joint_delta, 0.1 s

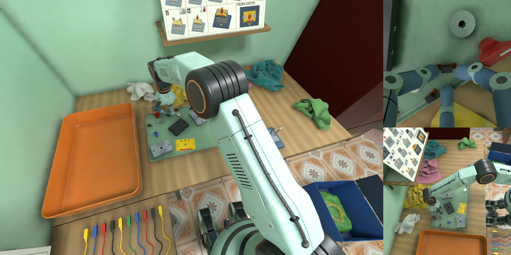R joints -21 47 63 -4 61 -3, 573 224 26, -1 0 -100, 91 42 -1, 23, tips 0 -20 147, 17 10 146, -17 10 146. Torso joints 196. Base. Camera 47 197 633, 55 -10 -83, -18 -98 0

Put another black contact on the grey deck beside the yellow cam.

R500503503500493500501t500500500i499500500m499500500 B500500500
